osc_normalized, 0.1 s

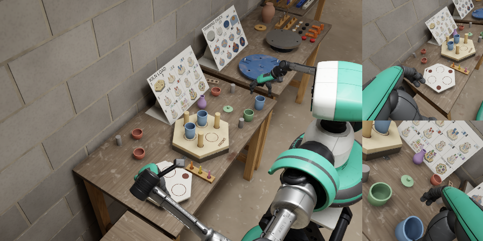R 466 -581 126, 0 1 -100, 96 29 0, 83, tips 14 -2 124, 24 96 126, 6 96 126, -10 40 66, -21 39 59. L 377 426 455, -18 -29 -94, -87 50 1, 70, tips 15 -4 125, 24 -89 126, 6 -89 125, -10 -40 66, -21 -39 59. Base. Camera -38 897 1322, 43 -59 -68, -82 -58 -1

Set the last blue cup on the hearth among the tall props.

[0.001, -0.012, -0.050, 0.000, 0.000, 0.000, -0.73, 0.000, 0.000, 0.000, 0.000, 0.000, 0.000, 0.000, 0.000, 0.000, 0.000, 0.000, 0.000, 0.000, 0.000, 0.000, 0.000, 0.000, 0.000, 0.000, 0.000, 0.000, -0.45, 0.000, 0.000, 0.000, 0.000, 0.000, 0.000, 0.000, 0.000, 0.000, 0.000, 0.000, 0.000, 0.000, 0.000, 0.000, 0.000, 0.000, 0.000]
